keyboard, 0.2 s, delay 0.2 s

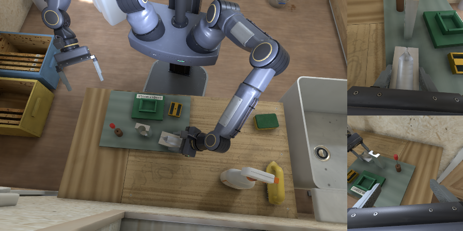R -321 661 389, 27 67 -69, -93 0 -36, 110. L 11 837 210, -66 73 19, 29 1 96, 56. Base. Camera 1647, 1 93 36, 100 -1 0

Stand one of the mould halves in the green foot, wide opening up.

L> r13 w7 x15
